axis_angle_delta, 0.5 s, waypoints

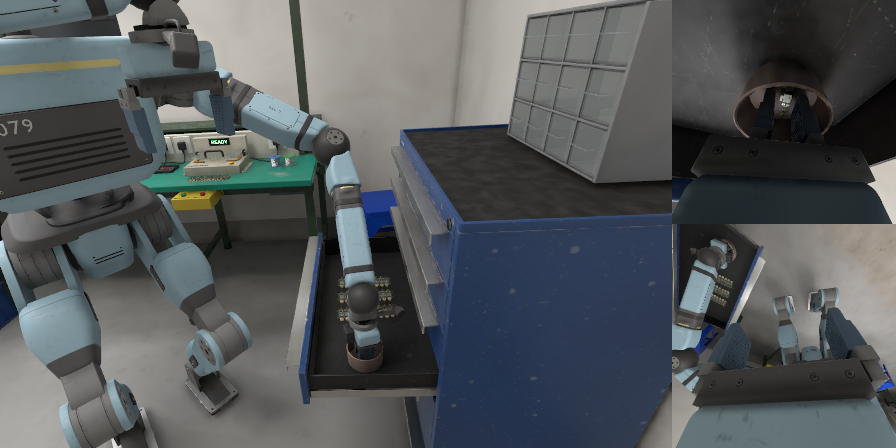R 551 88 628, 0 0 -100, 0 -100 0, 94. L 585 372 26, 0 0 -100, 86 -51 0, 23. Camera 1016 -81 719, -66 59 -46, 69 72 -6

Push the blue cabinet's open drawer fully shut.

right position: 0.0 0.0 0.0
left position: -2.4 -2.0 8.0; rotation: 0.64 -0.51 -0.57 3.7; gripper: 4.4
